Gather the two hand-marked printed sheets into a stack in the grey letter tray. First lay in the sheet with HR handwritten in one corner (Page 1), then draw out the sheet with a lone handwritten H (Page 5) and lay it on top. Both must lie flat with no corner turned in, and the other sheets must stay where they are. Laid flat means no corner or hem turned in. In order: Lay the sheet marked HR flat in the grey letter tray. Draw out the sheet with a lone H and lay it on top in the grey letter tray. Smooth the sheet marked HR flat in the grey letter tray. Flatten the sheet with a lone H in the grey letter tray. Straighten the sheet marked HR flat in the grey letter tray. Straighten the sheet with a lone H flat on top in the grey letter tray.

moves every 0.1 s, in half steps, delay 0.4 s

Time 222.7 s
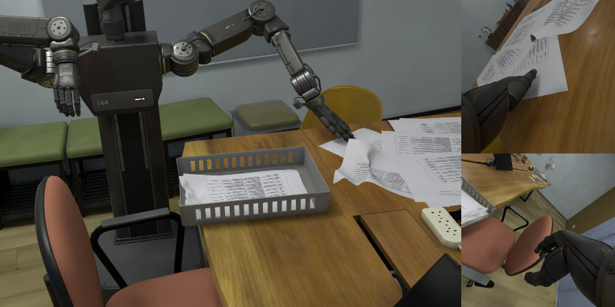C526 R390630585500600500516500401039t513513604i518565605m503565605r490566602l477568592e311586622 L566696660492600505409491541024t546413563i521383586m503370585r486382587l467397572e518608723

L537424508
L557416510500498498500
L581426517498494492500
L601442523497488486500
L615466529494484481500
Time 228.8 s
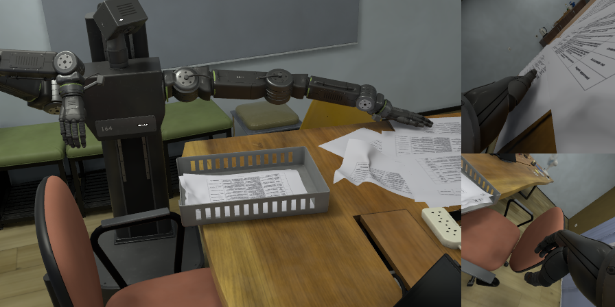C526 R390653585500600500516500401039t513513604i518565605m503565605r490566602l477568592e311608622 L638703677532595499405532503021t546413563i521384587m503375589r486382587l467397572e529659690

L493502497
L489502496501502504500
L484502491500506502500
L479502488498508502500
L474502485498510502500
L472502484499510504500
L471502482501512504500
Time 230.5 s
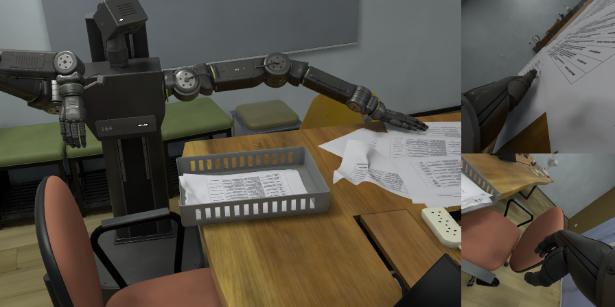C526 R390653585500600500516500401039t513513604i518565605m503565605r490566602l477568592e311608622 L632703672531595495406532513022t546413563i521383586m503374589r486382586l467397572e528648701

L497412503
L498406500
L498406502
L498418502
L498434502
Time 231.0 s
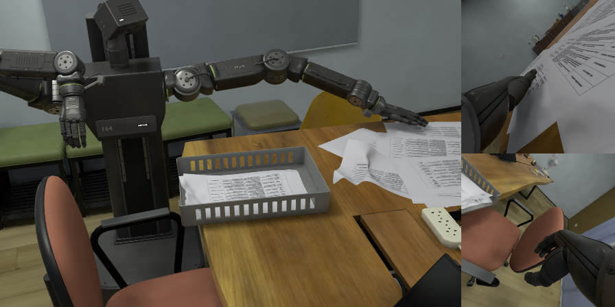C526 R390653585500600500516500401039t513513604i518565605m503565605r490566602l477568592e311608622 L631697671530595495406531513020t546413563i521385588m503375589r486383588l467397572e528645703

L498458500
hold
hold
hold
hold
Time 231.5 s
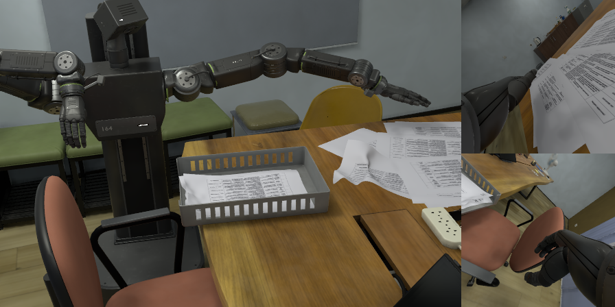C526 R390653585500600500516500401039t513513604i518565605m503565605r490566602l477568592e311608622 L631680671530595495406531513020t546413563i521385588m503375589r486383588l467397572e527640705

L485484497500500502500
L470468492501502504500
L450446484501502506500
L434430477502504510500
L420420470503504512500
L410416464503506514500e467432530
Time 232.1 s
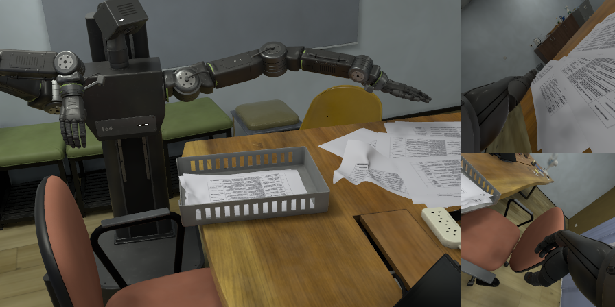C526 R390653585500600500516500401039t513513604i518565605m503565605r490566602l477568592e311608622 L631677671530595495406530513020t546413563i521385588m503375589r486383588l467397572e526639706

L398420454503510516500e465434526
L390426446503514516500
L384434437504516518500
L381438434504516518500
L380442430504518518500
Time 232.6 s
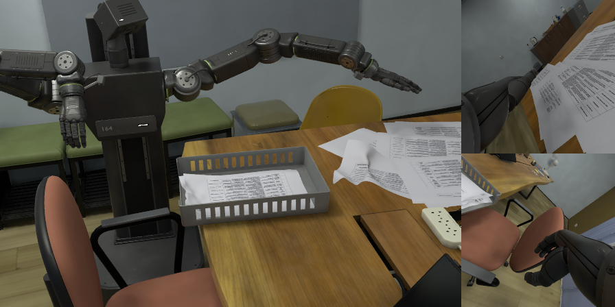C526 R390653585500600500516500401039t513513604i518565605m503565605r490566602l477568592e311608622 L619665666524597496404525515020t546413563i521385588m503375590r486383588l467397572e522628712

L380444430504518518500
L380444430504518518500e480462494
L383446431504518518500e481462488
L390450436503516516500
L404456443503516514500
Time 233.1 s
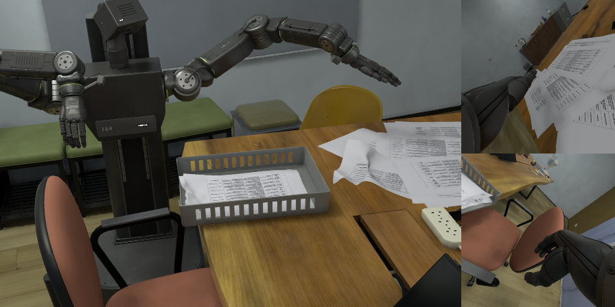C526 R390653585500600500516500401039t513513604i518565605m503565605r490566602l477568592e311608622 L596652654514599497404514525020t546413563i521385588m503375590r486383588l467397572e515617716

L423466455503512512500
L442474468500510508500
L463484481499506506500
hold
hold
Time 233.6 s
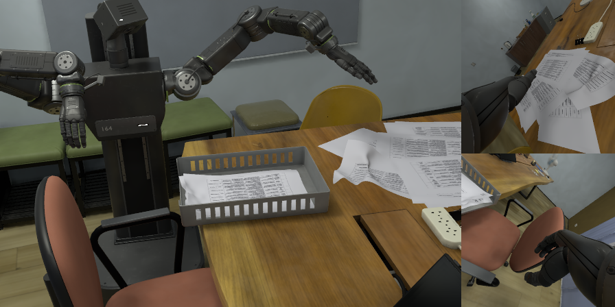C526 R390653585500600500516500401039t513513604i518565605m503565605r490566602l477568592e311608622 L574642640504600499407504536020t546413563i521385588m503375590r486383588l467397572e511610713

hold
hold
hold
hold
hold
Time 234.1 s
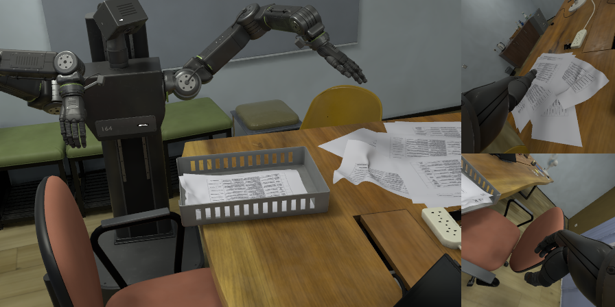C526 R390653585500600500516500401039t513513604i518565605m503565605r490566602l477568592e311608622 L567639636500600500408500540020t546413563i521385588m503375590r486383588l467397572e511608712

hold
hold
hold
hold
hold
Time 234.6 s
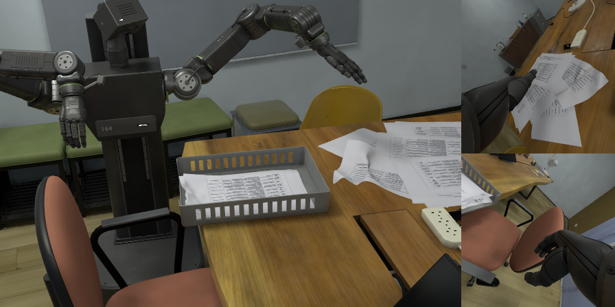C526 R390653585500600500516500401039t513513604i518565605m503565605r490566602l477568592e311608622 L567639636500600500408500540020t546413563i521385588m503375590r486383588l467397572e511608712

hold
hold
hold
hold
hold
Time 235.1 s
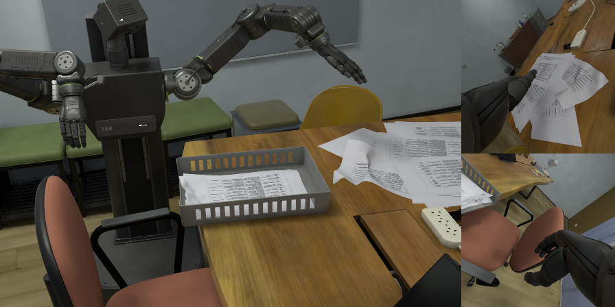C526 R390653585500600500516500401039t513513604i518565605m503565605r490566602l477568592e311608622 L567639636500600500408500540020t546413563i521385588m503375590r486383588l467397572e511608712

done
